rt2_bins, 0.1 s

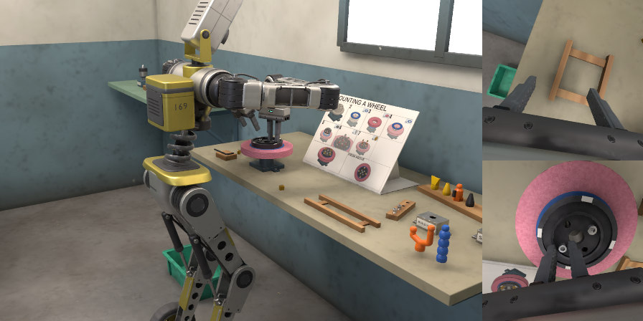R 333 -40 119, 0 0 -100, -38 93 0, 20. L 417 254 94, 50 5 -87, 9 -100 0, 82. Base. Camera -749 -1562 619, 50 81 -30, 85 -52 0

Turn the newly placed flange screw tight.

0 128 128 128 128 128 85 255 128 128 128 128 128 128 64 128 128 128
